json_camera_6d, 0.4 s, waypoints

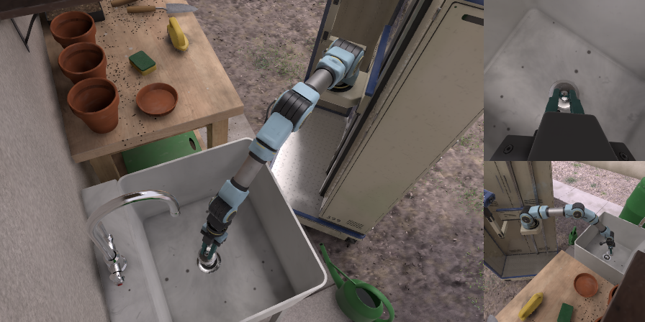R -122 323 1286, -26 73 63, -79 -54 29, 19. Camera 1926, 6 -53 -85
{"arm": {"position": [-0.122, 0.323, 1.286], "rotation": [-0.553, 0.425, -0.717, -0.790, -0.541, 0.289], "gripper": 0.019}}

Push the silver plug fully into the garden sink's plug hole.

{"arm": {"position": [-0.123, 0.350, 1.341], "rotation": [-0.553, 0.424, -0.717, -0.790, -0.541, 0.289], "gripper": 0.000}}
